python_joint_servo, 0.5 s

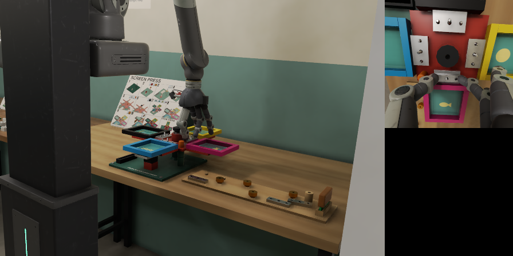R joints -11 53 -6 110 12 20 -16, 544 51 921, 0 0 -100, 100 5 0, 44, tips 0 -36 175, 30 106 172, 0 31 178, -30 98 175. Torso joints 974. Base. Camera -595 -775 1267, 79 57 -22, 59 -80 5
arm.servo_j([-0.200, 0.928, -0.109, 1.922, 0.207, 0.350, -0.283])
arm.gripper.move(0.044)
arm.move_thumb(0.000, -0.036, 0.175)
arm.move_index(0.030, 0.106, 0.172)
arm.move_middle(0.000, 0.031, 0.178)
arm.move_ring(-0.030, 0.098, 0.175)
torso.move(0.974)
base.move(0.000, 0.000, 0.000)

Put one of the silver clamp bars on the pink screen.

arm.servo_j([-0.199, 0.928, -0.108, 1.923, 0.208, 0.346, -0.283])
arm.gripper.move(0.060)
arm.move_thumb(0.000, -0.043, 0.176)
arm.move_index(0.030, 0.125, 0.157)
arm.move_middle(0.000, 0.040, 0.178)
arm.move_ring(-0.030, 0.125, 0.157)
